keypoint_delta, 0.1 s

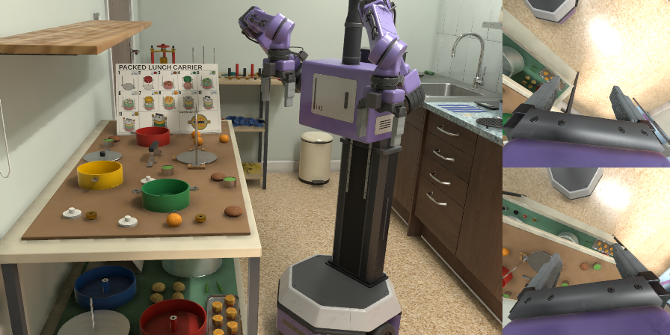R 87 290 1472, 0 100 0, 63 0 -77, 94. L 330 319 1179, 0 100 0, 64 0 -77, 94. Base. Camera 536, 1 33 94, 100 -2 0

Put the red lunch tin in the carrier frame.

R501499501500501500500501500 L501499501500500500500501500 B554499485
